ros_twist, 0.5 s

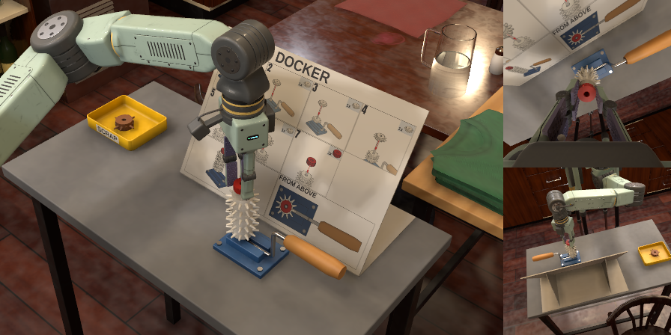R 572 -343 971, 0 0 -100, -61 -79 0, 28. Camera -169 -798 1723, 66 39 -64, 52 -85 1

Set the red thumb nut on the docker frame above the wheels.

twist: {linear: {x: -0.001, y: 0.000, z: 0.000}, angular: {x: 0.01, y: 0.00, z: -0.95}}
gripper: {position: 0.023}
